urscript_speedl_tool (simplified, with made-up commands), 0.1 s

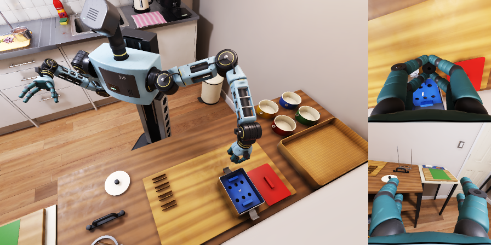R -715 614 637, 16 13 -98, -96 -19 -19, 112, tips 19 -66 131, 19 66 131, -19 66 131, -19 -66 131. L 248 779 392, 0 100 0, 99 0 15, 0, tips 19 4 131, 19 -8 131, -19 -6 131, -19 6 131. Base. Camera 1706, 0 79 62, 100 1 0

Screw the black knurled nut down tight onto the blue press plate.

right: speedl(in_tool([0.000, 0.000, 0.000, 0.00, 0.00, 0.00]), a=5)
right: rq_move(0)
right: set_thumb([0.000, 0.000, 0.000])
right: set_index([0.000, 0.000, 0.000])
right: set_middle([0.000, 0.000, 0.000])
right: set_ring([0.000, 0.000, 0.000])
left: speedl(in_tool([-0.113, -0.037, -0.031, -0.01, 0.00, -1.08]), a=5)
left: rq_move(255)
left: set_thumb([0.000, 0.000, 0.000])
left: set_index([0.000, 0.000, 0.000])
left: set_middle([0.000, 0.000, 0.000])
left: set_ring([0.000, 0.000, 0.000])
set_base([0.000, 0.000, 0.00])
